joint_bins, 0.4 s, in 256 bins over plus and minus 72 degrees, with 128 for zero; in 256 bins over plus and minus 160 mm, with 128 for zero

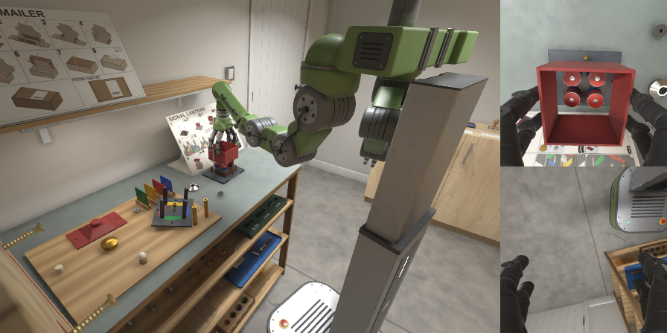R joints 73 -59 93 77 122 145 -41, 164 -463 89, 0 0 -100, 0 100 0, 126, tips 18 -74 147, 18 74 147, -18 74 147, -18 -74 147. L joints -8 30 45 36 123 145 56, 630 118 142, 0 0 -100, -26 97 0, 96, tips 19 57 147, 18 -54 147, -18 -55 147, -18 57 147. Torso joints 744. Base. Camera -272 745 635, 66 -58 -48, -65 -76 3

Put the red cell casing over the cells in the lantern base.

128 128 128 128 128 128 128 255 128 128 128 128 128 128 128 128 128 128 128 128 128 127 118 134 135 118 135 164 128 128 128 128 128 128 128 128 128 128 128 128 128 128 128 128
